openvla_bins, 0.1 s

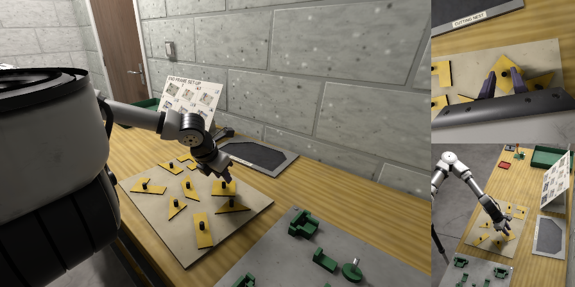R 24 103 696, 37 61 70, 71 30 -64, 32. Base. Camera 472, -3 -89 -46

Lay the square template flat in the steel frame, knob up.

128 133 130 128 128 128 74 128 128 128
